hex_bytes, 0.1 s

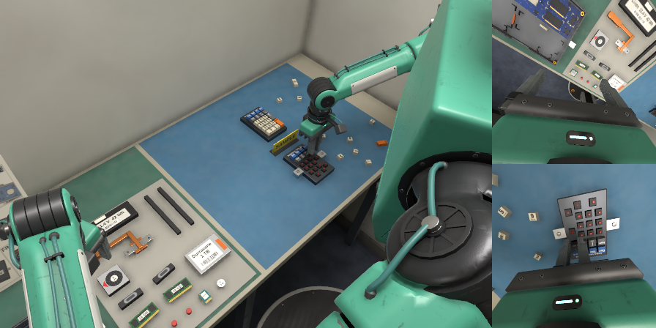R 264 892 840, 6 100 -7, -73 0 -68, 15. L -250 686 297, 0 100 0, 39 0 92, 110. Base. Camera 943, 4 76 65, 100 -6 0

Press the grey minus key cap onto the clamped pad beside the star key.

7F880181980E7FC801FFF800800800800800800000800800800
